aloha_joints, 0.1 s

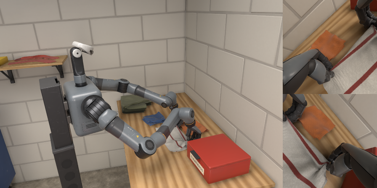R joints 32 35 -28 89 36 -85 31, 619 -236 28, -32 0 -95, 95 0 -32, 0, tips 16 42 122, 24 58 126, 6 53 123, -14 59 122. L joints 74 21 -80 62 69 -61 40, 660 -22 26, -30 10 -95, -89 33 32, 1, tips 17 -38 122, 24 -54 125, 6 -57 125, -14 -59 123. Torso joints 638. Base. Camera -120 -1192 844, 38 85 -37, 90 -43 -6
[1.286, 0.368, -1.393, 1.086, 1.212, -1.066, 0.694, 0.01, 0.017, -0.038, 0.122, 0.024, -0.054, 0.125, 0.006, -0.057, 0.125, -0.014, -0.059, 0.123, 0.556, 0.608, -0.483, 1.549, 0.628, -1.482, 0.537, 0.00, 0.016, 0.042, 0.122, 0.024, 0.058, 0.126, 0.006, 0.053, 0.123, -0.014, 0.059, 0.122, 0.638, 0.000, 0.000, 0.000]

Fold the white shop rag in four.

[1.283, 0.382, -1.399, 1.111, 1.190, -1.053, 0.714, 0.44, 0.017, -0.015, 0.123, 0.026, -0.075, 0.125, 0.006, -0.078, 0.124, -0.015, -0.073, 0.122, 0.542, 0.612, -0.481, 1.567, 0.611, -1.471, 0.551, 0.44, 0.017, 0.014, 0.124, 0.026, 0.078, 0.125, 0.006, 0.073, 0.124, -0.015, 0.074, 0.121, 0.638, 0.000, 0.000, 0.000]
